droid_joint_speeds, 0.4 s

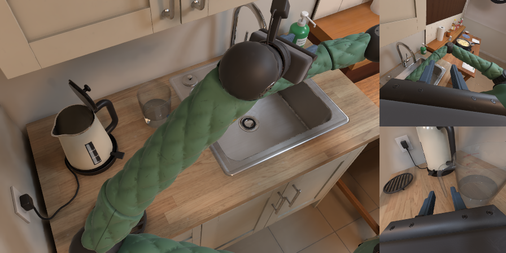R joints 90 11 -107 91 -141 4 51, 781 342 1002, 21 91 -34, 97 -23 0, 38. L joints 77 53 -22 132 -73 71 17, 512 161 1487, 36 -85 -38, -92 -39 0, 40. Torso joints 689. Camera 155 571 1930, 52 -24 -82, -44 -90 -1

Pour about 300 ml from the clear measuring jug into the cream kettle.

[-0.03, -0.10, 0.01, -0.11, 0.02, 0.00, -0.02, 0.66, 0.00, 0.00, 0.00, 0.00, 0.00, 0.00, 0.00, 0.64, 0.000]
